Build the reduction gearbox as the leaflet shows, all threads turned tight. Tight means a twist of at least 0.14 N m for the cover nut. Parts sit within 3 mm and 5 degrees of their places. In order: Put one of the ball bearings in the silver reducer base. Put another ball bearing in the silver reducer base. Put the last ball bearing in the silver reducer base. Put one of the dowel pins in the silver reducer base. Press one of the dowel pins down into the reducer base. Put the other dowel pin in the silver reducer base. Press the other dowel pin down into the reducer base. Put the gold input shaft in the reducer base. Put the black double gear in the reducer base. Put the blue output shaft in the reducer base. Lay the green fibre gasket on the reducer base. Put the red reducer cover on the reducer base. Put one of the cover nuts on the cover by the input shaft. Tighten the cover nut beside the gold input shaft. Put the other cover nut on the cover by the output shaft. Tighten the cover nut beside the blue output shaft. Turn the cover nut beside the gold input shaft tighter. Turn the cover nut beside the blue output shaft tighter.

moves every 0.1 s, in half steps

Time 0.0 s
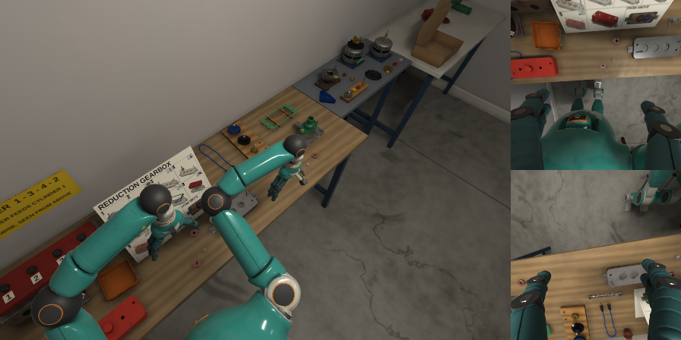C554 R534733405500600499420500440126t500425646i512574647m488574647e474695366 L445707341500600500580500561126t500575645i512426647m488426647e396674289

hold
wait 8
L500504500t500499500i500501500m500501500
L500526500500506500500t500491500i500509500m500509500
L500554500500512500500t500488500i500512500m500512500
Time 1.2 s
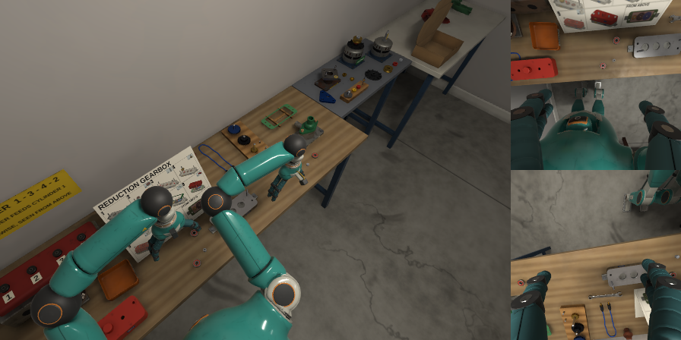C554 R534733405500600499420500440126t500425646i512574647m488574647e474695366 L445711341500600500581500558121t500570646i512432647m488432647e395675290

L500578502500522500500t500489500i500511500m500511500
L500592504500530500500t500492500i500511500m500511500
L500590504500536500500t500493500i500511500m500511500
L500584506500538500500t500494500i500511500m500511500e478540518
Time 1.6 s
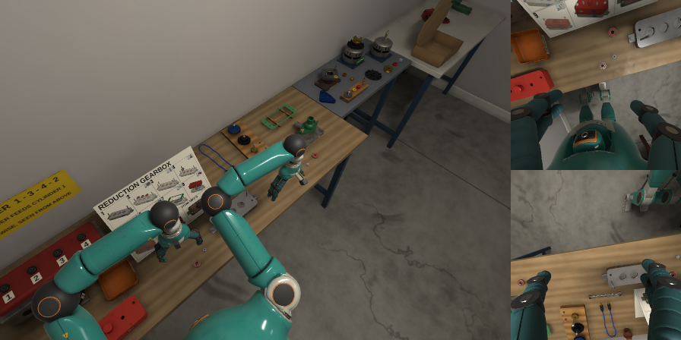C554 R534733405500600499420500440126t500425646i512574647m488574647e474695366 L445730342500600501592500538096t500558646i512446647m488446647e389683294

L502576508500538498500t500494500i500511500m500511500e484538518
L502572510500538498500t500494499i500511496m500511496
L502568512500536500500t500493499i500511492m500511492
L502564514500536500500t500492500i500513486m500513486
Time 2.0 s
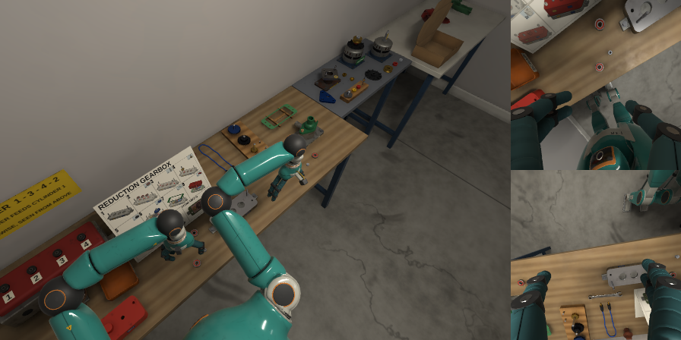C554 R534733405500600499420500440126t500425646i512574647m488574647e474695366 L445745344500600500599500511073t500551645i512461641m488461641e386692298

L502566514500538500500t500491497i500512487m500512487
L502566514500536500500t500491493i500504493m500504493
L502566516500536500500t500491490i500503497m500503497
L502568518500538500500t500487487i500502499m500502499
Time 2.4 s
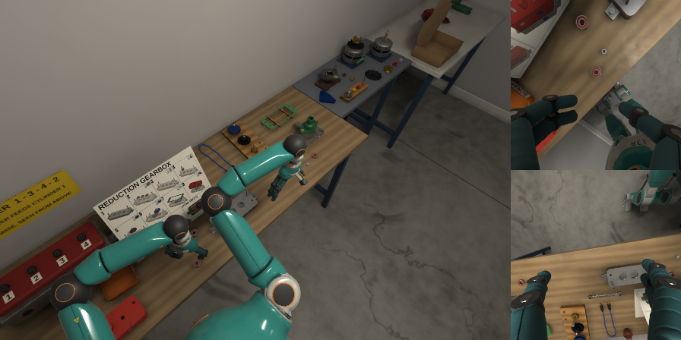C554 R534733405500600499420500440126t500425646i512574647m488574647e474695366 L446759347500600500599500484052t500538637i512469631m488469631e386701303

L504570518500536500500t500486495i500504498m500504498e500538516
L504576518500536500500t500502501i500501499m500501499
L502584518500536500500t500503499
L502590516502534500500t500502495
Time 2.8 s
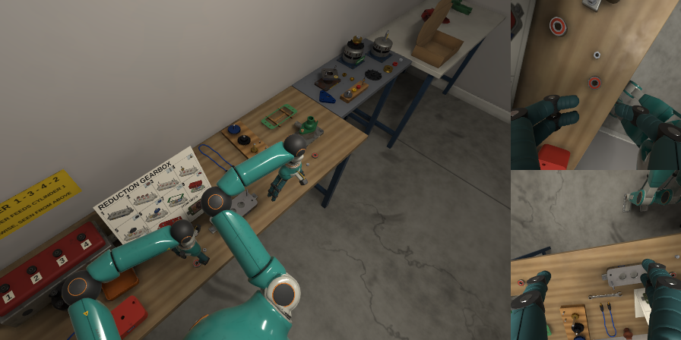C554 R534733405500600499420500440126t500425646i512574647m488574647e474695366 L446777351500600499591500458046t500534633i512471630m488471630e387711307

L502582512502526500500t500497495
L502570504500518500500t500496499i500504499m500504499
L500552502t500488498i500511497m500511497
L500536500500504500500t500496499i500501500m500501500
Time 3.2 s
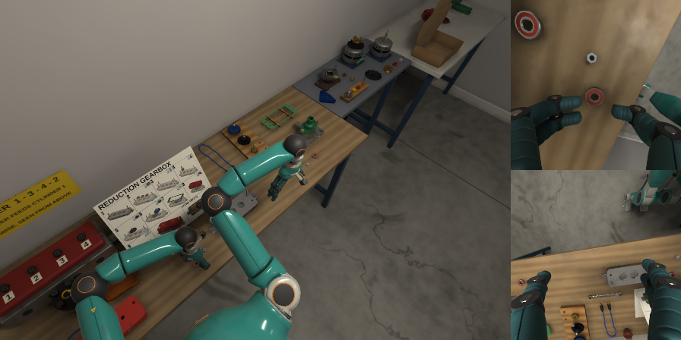C554 R534733405500600499420500440126t500425646i512574647m488574647e474695366 L447790353500600500585500448032t500526629i512477629m488477629e387721309

L500516500t500502499i500496501m500496501
Li500494502m500494502
hold
hold
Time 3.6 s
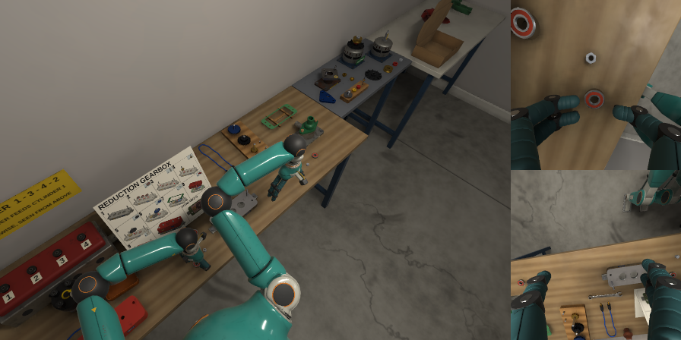C554 R534733405500600499420500440126t500425646i512574647m488574647e474695366 L447792352500600500585500447041t500530629i512472630m488472630e387722310

L498516502502498498500
L498532502t500500501
L498536502
L500526502
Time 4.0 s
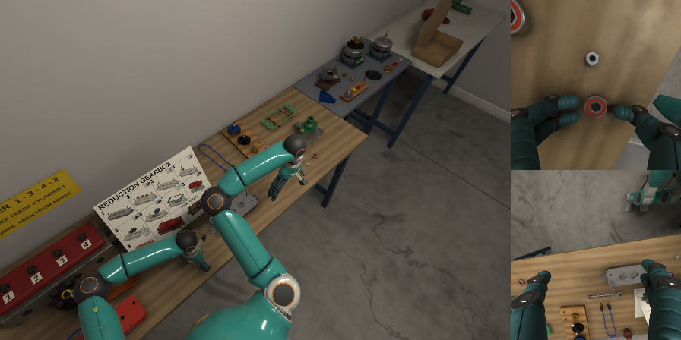C554 R534733405500600499420500440126t500425646i512574647m488574647e474695366 L446797353501600500585500448042t500530630i512472631m488472631e387725310

L502516500
hold
hold
Lt500495500i500504501m500504501
hold
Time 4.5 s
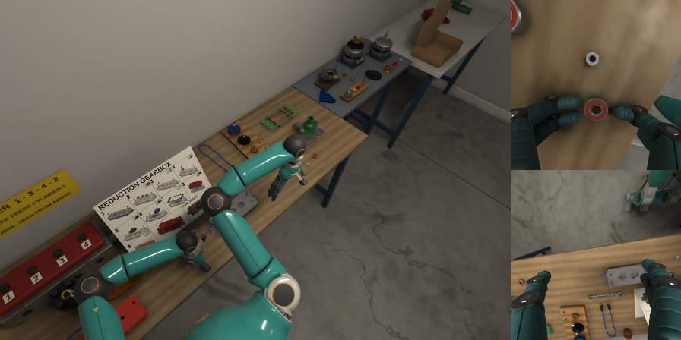C554 R534733405500600499420500440126t500425646i512574647m488574647e474695366 L446798353500600501585500448041t500529630i512472630m488472630e387726310

Lt500495500i500505501m500505501
Li500505500m500505500
Lt500498500i500505500m500505500
Lt500498500i500505500m500505500
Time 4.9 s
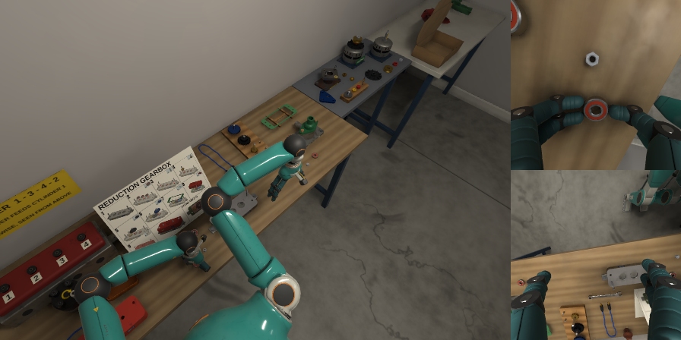C554 R534733405500600499420500440126t500425646i512574647m488574647e474695366 L446798353500600501585500448031t500525629i512477630m488477630e387726310

Lt500497500i500505500m500504500
Lt500497500i500501500m500504500
Lt500502500i500499500m500504500
Lt500500499i500501500m500500501
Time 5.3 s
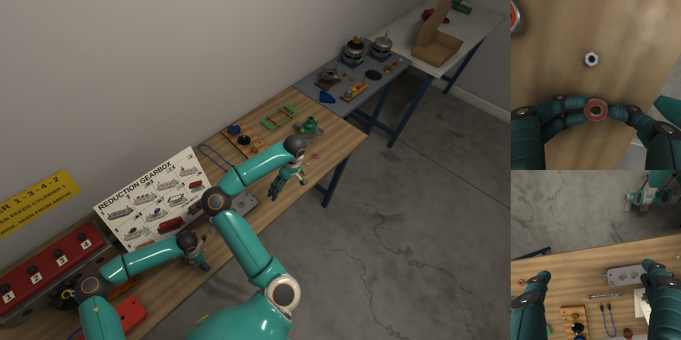C554 R534733405500600499420500440126t500425646i512574647m488574647e474695366 L447798353501600501585500448026t500523629i512480630m488481630e387726310

Lt500498499i500503499m500501499
hold
Lt500496499i500503500m500501500
Lm500502500
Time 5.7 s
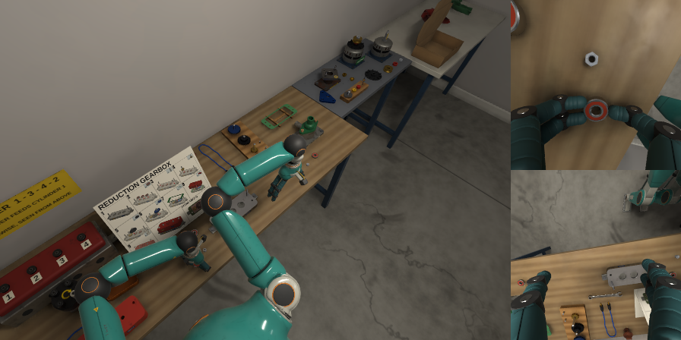C554 R534733405500600499420500440126t500425646i512574647m488574647e474695366 L447798353501600501585500448026t500523629i512480630m488481630e387726310

hold
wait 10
Rt500508500i500492500m500492500 L500488500
Rt500512500i500488500m500488500 L500470500
Rt500511500i500489500m500489500 L500452498500504500500e498466494
